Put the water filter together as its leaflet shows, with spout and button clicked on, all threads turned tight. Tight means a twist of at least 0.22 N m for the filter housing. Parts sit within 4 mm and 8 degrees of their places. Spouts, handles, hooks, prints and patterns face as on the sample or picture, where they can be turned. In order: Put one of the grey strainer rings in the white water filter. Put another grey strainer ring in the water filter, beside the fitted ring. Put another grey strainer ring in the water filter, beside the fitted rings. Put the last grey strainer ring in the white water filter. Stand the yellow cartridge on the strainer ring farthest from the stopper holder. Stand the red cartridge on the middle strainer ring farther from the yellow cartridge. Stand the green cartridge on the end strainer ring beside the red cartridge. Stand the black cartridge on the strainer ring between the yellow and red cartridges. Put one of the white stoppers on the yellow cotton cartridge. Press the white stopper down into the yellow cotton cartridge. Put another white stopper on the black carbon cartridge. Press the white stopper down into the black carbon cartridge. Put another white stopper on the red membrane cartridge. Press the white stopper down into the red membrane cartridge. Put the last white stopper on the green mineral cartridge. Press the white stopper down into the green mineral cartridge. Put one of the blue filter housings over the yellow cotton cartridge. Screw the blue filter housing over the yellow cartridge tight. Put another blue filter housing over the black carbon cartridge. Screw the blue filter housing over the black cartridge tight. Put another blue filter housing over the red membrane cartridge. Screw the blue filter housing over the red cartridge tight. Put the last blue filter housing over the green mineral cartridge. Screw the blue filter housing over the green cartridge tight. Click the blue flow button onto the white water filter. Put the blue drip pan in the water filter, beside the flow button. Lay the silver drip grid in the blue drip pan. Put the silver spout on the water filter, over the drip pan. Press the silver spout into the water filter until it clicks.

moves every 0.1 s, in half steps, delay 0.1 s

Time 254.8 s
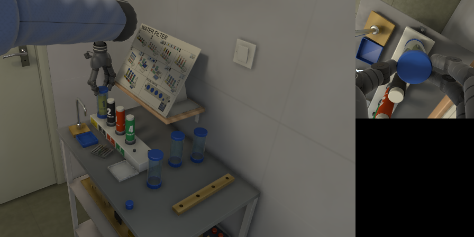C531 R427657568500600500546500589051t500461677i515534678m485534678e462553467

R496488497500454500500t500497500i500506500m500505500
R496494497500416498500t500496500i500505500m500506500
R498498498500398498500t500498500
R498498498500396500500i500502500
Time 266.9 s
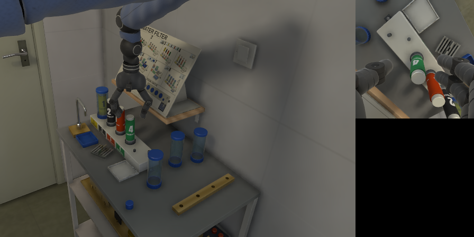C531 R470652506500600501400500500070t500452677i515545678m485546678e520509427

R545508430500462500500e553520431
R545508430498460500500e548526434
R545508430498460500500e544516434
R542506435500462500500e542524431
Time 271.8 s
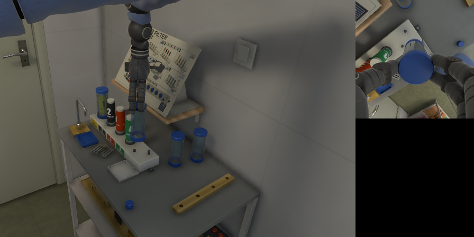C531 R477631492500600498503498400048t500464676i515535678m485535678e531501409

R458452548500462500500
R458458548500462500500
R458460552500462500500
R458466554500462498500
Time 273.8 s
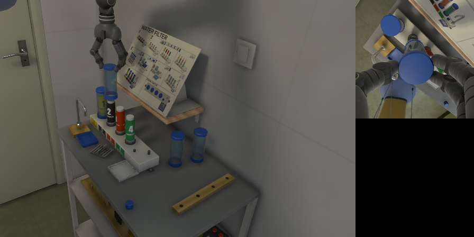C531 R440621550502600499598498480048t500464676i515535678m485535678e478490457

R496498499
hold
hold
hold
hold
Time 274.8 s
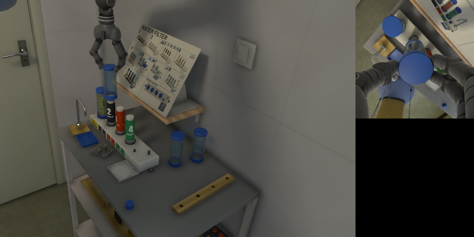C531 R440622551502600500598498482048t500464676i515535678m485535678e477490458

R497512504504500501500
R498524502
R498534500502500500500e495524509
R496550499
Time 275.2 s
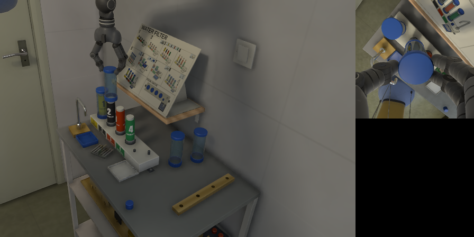C531 R440626552502600502598498482048t500464676i515535678m485535678e478492458

R496558499
R498564498
R498564498
R498564498e496560514
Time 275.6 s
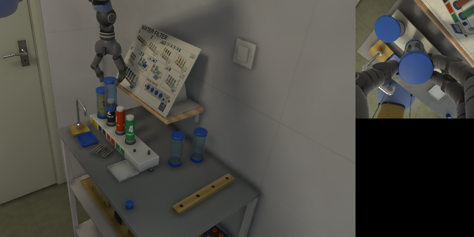C531 R440639552502600502598498482048t500464676i515535678m485535678e477499460

R496562497e502574510
R496548499e505568507
R498534498e499546506
R498514500
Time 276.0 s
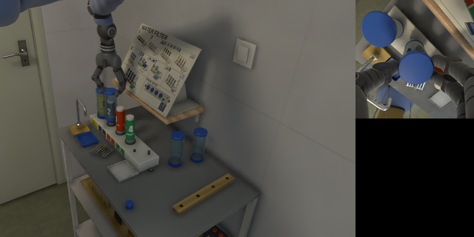C531 R440651552502600502598498482048t500464676i515535678m485535678e478512462

hold
hold
Ri500483495m500483496
hold
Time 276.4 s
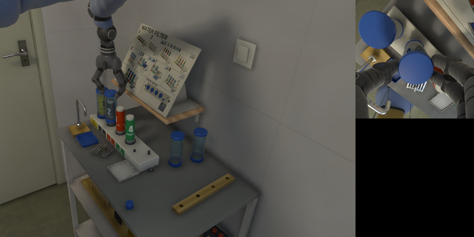C531 R440653552502600502598498482048t500464676i515535678m485535678e478513462

R496502497
R496508497
R496514497
R496514497500502500500
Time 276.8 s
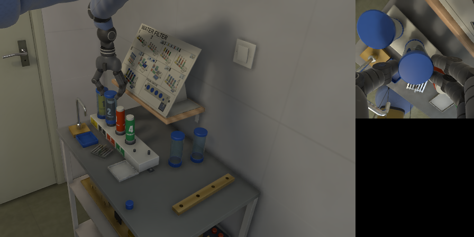C531 R440654552502600502598498482048t500464676i515535678m485535678e478514462

R496508497500514500500
R497504495500530500500
R498504498498538502500
R498504498497544504500
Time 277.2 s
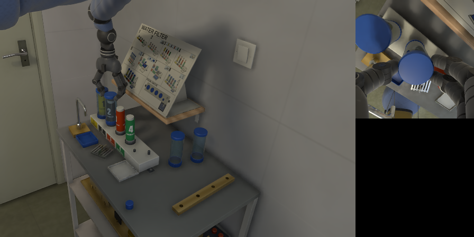C531 R440655552502600502595499468048t500464676i515535678m485535678e478516462

R498502500499568504500
R498502500500594502500
R498502500500606500500
R496500499502608500500
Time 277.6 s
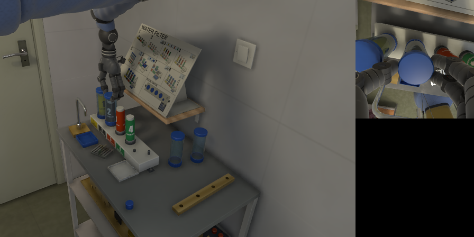C531 R440656552500600500565500424048t500464676i515535677m485535678e480523461

R496500499502608500500
R496500497502608500500
R494500497502606500500e505542497
R494500499502606500500
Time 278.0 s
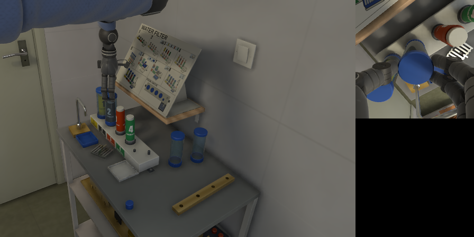C531 R440656552501600500494500400048t500464676i515535677m485535678e483532459

R494500499502606500500
R494500499502608500500
R494498499502606500500
R494498499502606500500e496532501
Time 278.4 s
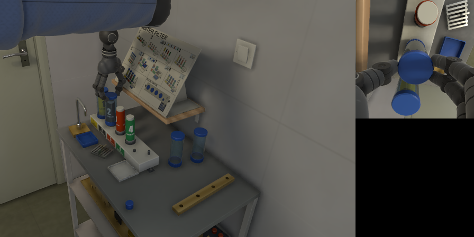C531 R440656551500600500426500433048t500464676i515534677m485535678e485539458

R494498501500606500500
R494498501500604500500
R494498501502602500500
R494498501502602500500
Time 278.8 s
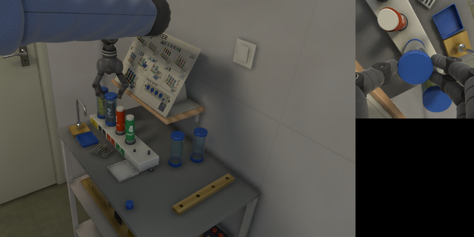C531 R440656551500600500400500501048t500463676i515534677m485534678e485545457

R494498501500602500500
R493498503500602500500
R493496503500602500500e487520504
R494496501502602500500i500486497m500486497
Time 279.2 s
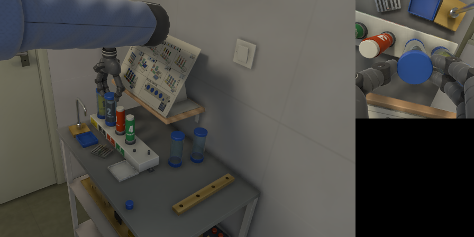C531 R440656551500600500426500568048t500462676i515533677m485533678e485552455

R494496501502602500500e493510503
R496496501500602500500e491502505
R493496503500602500500e489500506
R493496503502602500500e493500505
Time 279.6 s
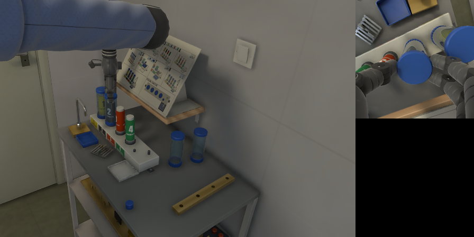C531 R440656551500600500491500600048t500462676i515533677m485533678e485554455

R494496501502600500500e495500503
R496496501500586500500t500513497i500492498m500492498e491500505
R496496501500550500500t500502500i500498500m500498500e493494505
R496494501500518500500t500499500i500501500m500501500
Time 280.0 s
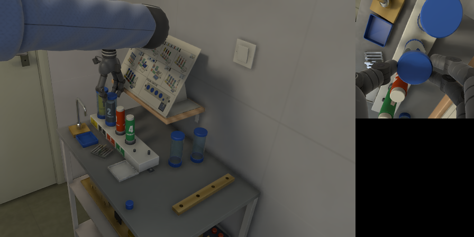C531 R440656551500600500553500585049t500462676i515533677m485534678e485553455

Rt500498500i500502500m500502500
Rt500497500i500504500m500504500
Rt500496500i500506500m500507500
Rt500496500
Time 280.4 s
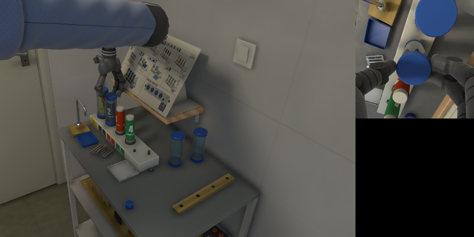C531 R440656552500600500555500583055t500458677i515536677m485537678e485552456

Rt500499500m500504500
Ri500502501
R498496498
Rt500501500i500501500
R498498498
R498498498
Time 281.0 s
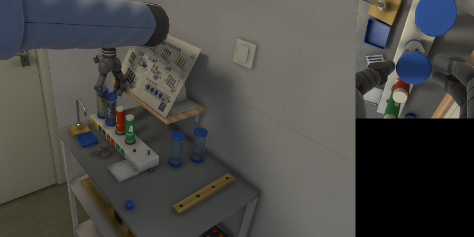C531 R440656551500600500555500583062t500457677i515541678m485541678e485552455

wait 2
R496490499e495490503
R496482497500498500500e499476504
R496482497500466500500e499470506
R496490497500426500500
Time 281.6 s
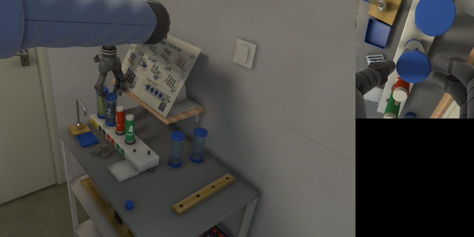C531 R440654552500600500555500584062t500457677i515541678m485541678e485550456

R498494500500402498500
R498498500500398500500
R498498500500396500500e493474509
R496496497500396500500
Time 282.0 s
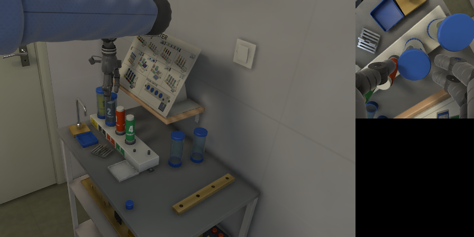C531 R440654552500600500496500600062t500457677i515541678m485541678e486544456

R496496497500396500500
R496496497500398498500e491472509
R498498498500396498500
R498496500500396500500
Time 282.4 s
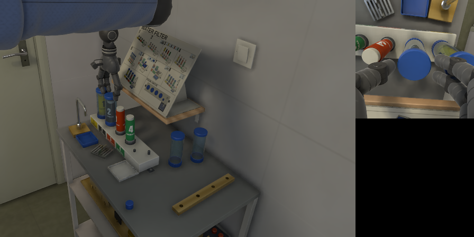C531 R440654551500600500428500570062t500457677i515541678m485541678e485538457

R498498498498398500500e484468510
R498496498500398500500
R496496497500396500500
R496496497500394500500
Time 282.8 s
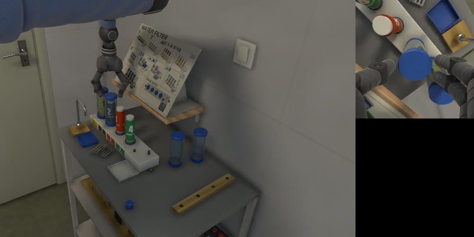C531 R440654552500600500400500502062t500457677i515541678m485541678e484530459

R496496499500394498500e480466513
R498496500500392498500
R496498497500392500500
R498498498500392500500e474464512
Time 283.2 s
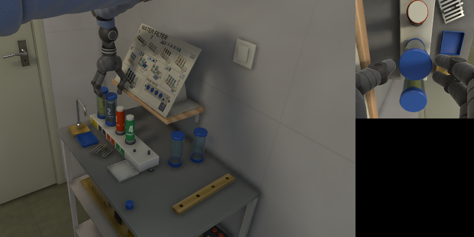C531 R440654552501600500428501431062t500457677i515541678m485541678e481522461

R498498498500392500500
R498494498500390500500
R498496498500390500500
R498496498500388500500
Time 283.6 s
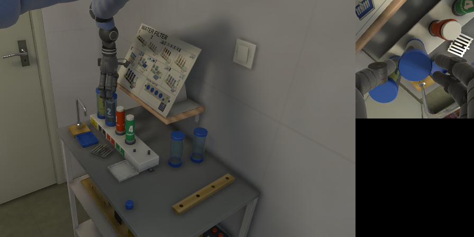C531 R440654551500600500499500400062t500457677i515541678m485541678e477513462

R496498497500386498500e459460514
R498498498500386500500
R496496499500386500500
R498498498500404500500
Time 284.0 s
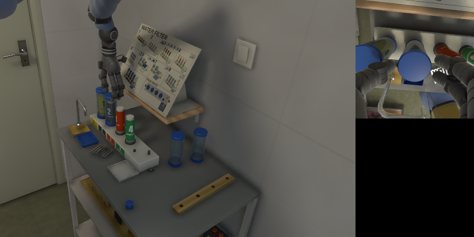C531 R440654552500600500573500431062t500457677i515541678m485541678e470503464

R496504497500446500500
R500510498500482500500t500505500i500495500m500495500e497522506
R498510500e510532501
R498506500t500505500m500495500e512530500
